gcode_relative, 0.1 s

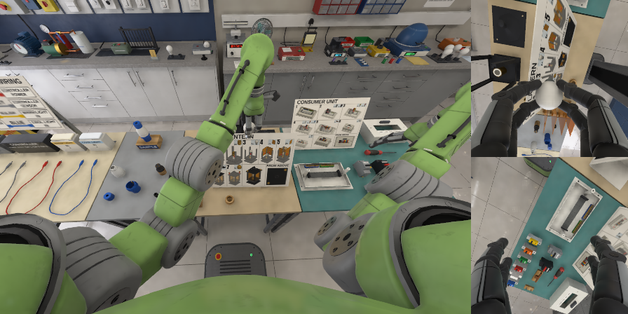R 395 -603 320, 1 0 -100, 86 51 1, 126, tips 18 -74 147, 18 74 147, -18 74 147, -18 -74 147. L 525 -75 364, 1 0 -100, -99 -14 -1, 22, tips 19 18 147, 18 -20 146, -18 -21 147, -18 20 147. Base. Head -2 56. Camera 93 -2 798, 56 -2 -83, -4 -100 0

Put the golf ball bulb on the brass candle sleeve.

T1 G91 G1 X2.7 Y-0.8 Z-1.3 A0.0 B0.1 C0.0 S126.1
T2 G91 G1 X2.7 Y-0.8 Z-1.2 A0.0 B0.1 C0.0 S6.7
M100 (base) 20.4 -8.2 0.0
